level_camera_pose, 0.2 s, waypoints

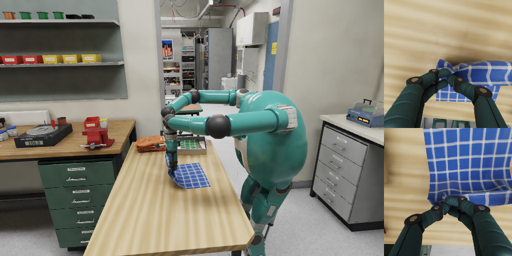R -143 537 1171, -1 100 -1, 19 0 -98, 0, tips 0 -5 142, 12 6 144, -12 6 144. L -108 539 1008, 0 100 1, -18 -1 98, 0, tips 0 6 142, 12 -6 144, -12 -7 144. Base. Camera 668, -1 32 95, 100 2 0
R464634543499600499519500402000t500500500i500500500m500500500 L473635502500600501482499598000t500500500i500500500m500500500 B500500500

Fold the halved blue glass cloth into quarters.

R469632544500600500520500402000t500522486i500482490m500481490 L478633503500600501481499598000t500478485i500518490m500519490
